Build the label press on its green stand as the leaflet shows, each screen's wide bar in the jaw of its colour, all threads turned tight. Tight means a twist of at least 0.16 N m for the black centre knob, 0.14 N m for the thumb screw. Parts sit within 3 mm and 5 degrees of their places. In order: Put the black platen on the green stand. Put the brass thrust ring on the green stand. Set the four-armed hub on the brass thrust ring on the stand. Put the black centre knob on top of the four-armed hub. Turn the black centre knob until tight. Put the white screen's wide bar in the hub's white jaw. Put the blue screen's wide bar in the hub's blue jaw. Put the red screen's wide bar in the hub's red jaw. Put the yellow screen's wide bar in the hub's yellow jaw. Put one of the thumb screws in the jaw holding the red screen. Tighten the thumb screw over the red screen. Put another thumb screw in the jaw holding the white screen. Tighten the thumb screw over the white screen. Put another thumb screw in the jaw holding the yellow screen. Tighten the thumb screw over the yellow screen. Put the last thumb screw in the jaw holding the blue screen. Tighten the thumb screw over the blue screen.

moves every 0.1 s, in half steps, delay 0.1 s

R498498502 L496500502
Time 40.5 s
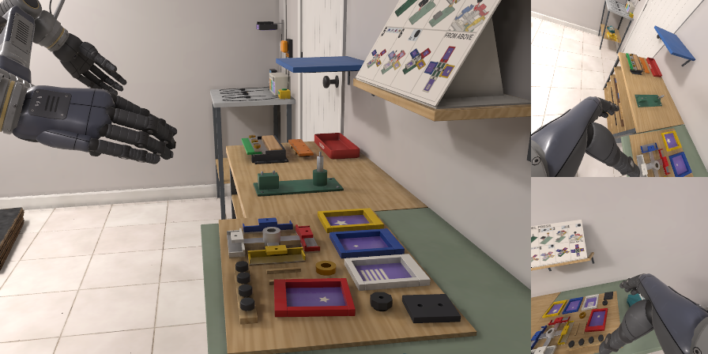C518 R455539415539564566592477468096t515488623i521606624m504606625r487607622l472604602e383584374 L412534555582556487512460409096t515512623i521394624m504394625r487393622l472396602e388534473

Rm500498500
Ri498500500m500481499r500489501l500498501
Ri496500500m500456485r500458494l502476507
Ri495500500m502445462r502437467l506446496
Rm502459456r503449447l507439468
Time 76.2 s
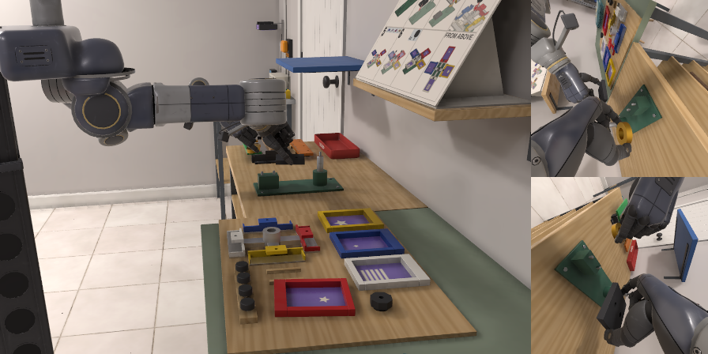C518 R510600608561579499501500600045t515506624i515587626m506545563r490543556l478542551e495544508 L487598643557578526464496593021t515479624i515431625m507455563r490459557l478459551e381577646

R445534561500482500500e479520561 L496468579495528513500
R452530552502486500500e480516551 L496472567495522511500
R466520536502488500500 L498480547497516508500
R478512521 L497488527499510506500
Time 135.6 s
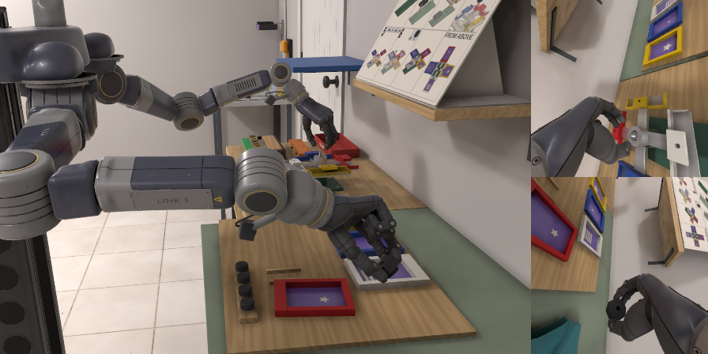C518 R541588422563573474549488586031t516523624i524570625m506569625r490543556l478542551e421552404 L538591626520596517421506561033t516477624i524428625m506430625r490459566l479461559e436571635

L464454434483486478500t500498500i500503500m500502500e460542503
L463460426483484476500t500495499i499503499m500503499e461546497
L461470424481484478500t501487497i499507498m500506498r500500497l500500497
L461482424481484478500t500498500i500502500m500501500r500501500l500501500
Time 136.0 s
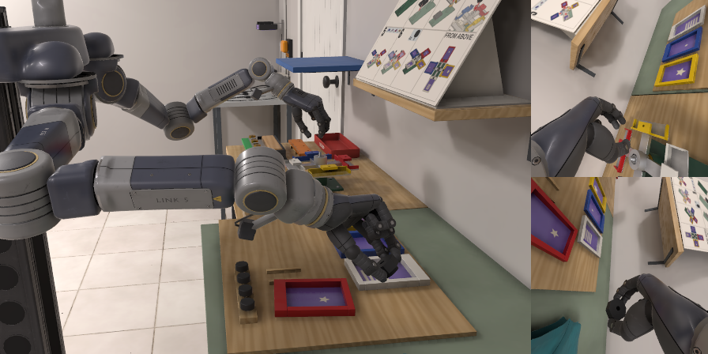C518 R541588422563573474549488586031t516523624i524570625m506569625r490543556l478542551e421552404 L531582611535593509418526550024t515472624i523433625m506434625r490459566l479461560e427581634

L460496422483484478500t500505501i501498501m500497501r500500501l500500501
L460510422483484478500t499508502
L460522420481484478500
L460528420481484476500i500499500
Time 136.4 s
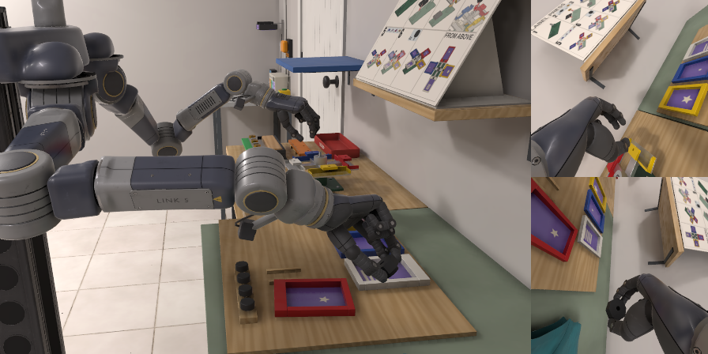C518 R541588422563573474549488586031t516523624i524570625m506569625r490543556l478542551e421552404 L524581593550587502418546535026t515473624i524433625m506432625r490460566l478461560e418598623

L463530428483486478500
L469526441486488482500
L479520458490492487500
L487512473495494493500
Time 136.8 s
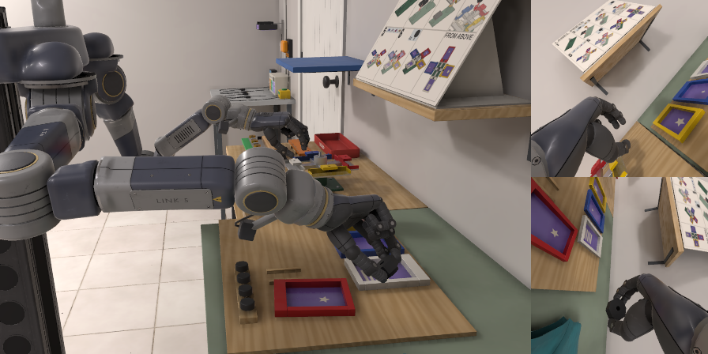C518 R541588422563573474549488586031t516523624i524570625m506569625r490543556l478542551e421552404 L517587578562578498424561521027t515474624i524432625m506432625r490460566l478461560e406610605

L493506489
hold
hold
hold
hold
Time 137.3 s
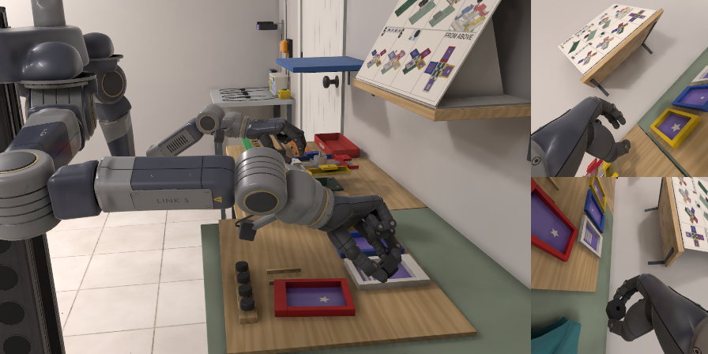C518 R541588422563573474549488586031t516523624i524570625m506569625r490543556l478542551e421552404 L516588576564577498425563518027t515474624i524432625m506432625r490460566l478461560e404611602

B500501501
B500509510
B500523526
B500538544
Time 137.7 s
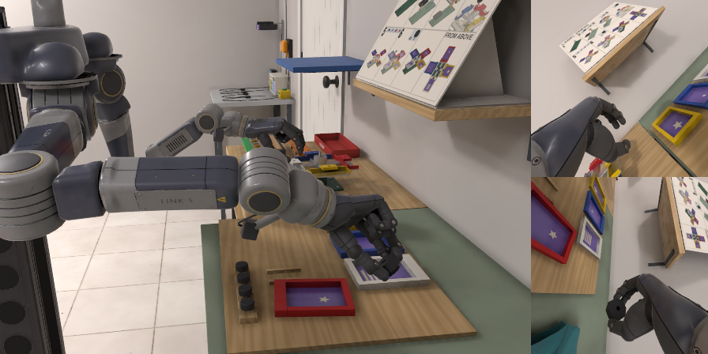C518 R544589430564573477546487588031t516523624i524569625m506569625r490543556l478542551e425552410 L514588583564577501424563516027t515474624i524432625m506432625r490460566l478461560e401611607

B499549556
B499555561
B499553559
B499545551
